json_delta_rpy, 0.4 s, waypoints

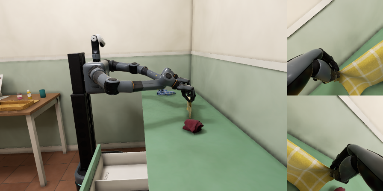R 729 -418 964, 33 -6 -94, 92 -19 34, 0, tips 16 32 123, 23 47 124, 6 46 124, -14 43 56. L 771 -177 961, 33 -6 -94, -93 18 -33, 0, tips 18 -41 124, 24 -56 123, 6 -48 125, -14 -43 56. Base. Camera 366 -1622 1338, 4 96 -26, 100 -5 -4

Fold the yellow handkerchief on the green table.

{"right": {"position": {"x": -0.1, "y": 0.3, "z": -0.2}, "rotation": {"roll": 0.0, "pitch": 0.1, "yaw": -0.1}, "thumb": {"thumb_x": 3.0, "thumb_y": 22.1, "thumb_z": -7.5}, "index": {"index_x": -1.0, "index_y": -10.0, "index_z": -4.4}, "middle": {"middle_x": 0.0, "middle_y": -8.7, "middle_z": -4.9}, "ring": {"ring_x": 0.2, "ring_y": -0.6, "ring_z": 0.3}}, "left": {"position": {"x": 0.1, "y": 0.1, "z": -0.4}, "thumb": {"thumb_x": 1.2, "thumb_y": -19.6, "thumb_z": -8.6}, "index": {"index_x": -0.5, "index_y": 4.2, "index_z": -1.5}, "middle": {"middle_x": 0.0, "middle_y": 11.0, "middle_z": -6.1}, "ring": {"ring_x": 0.2, "ring_y": 0.7, "ring_z": 0.7}}}
